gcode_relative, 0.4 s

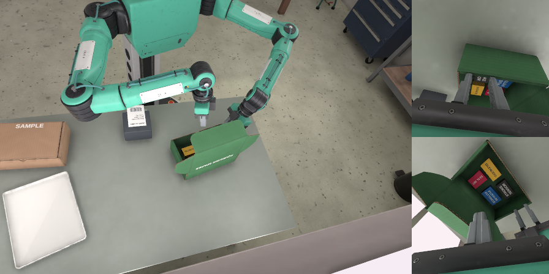R 599 -93 274, 25 4 -97, -76 63 -17, 0. L 592 73 96, -5 -47 -88, 99 -12 1, 30. Base. Camera 976 -490 1058, -35 40 -85, 54 82 17

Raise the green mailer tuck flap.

T1 G91 G1 X-5.7 Y-87.4 Z3.7 A9.2 B-1.1 C10.9 S0.0
T2 G91 G1 X8.5 Y28.5 Z27.6 A-1.7 B0.6 C0.0 S50.1
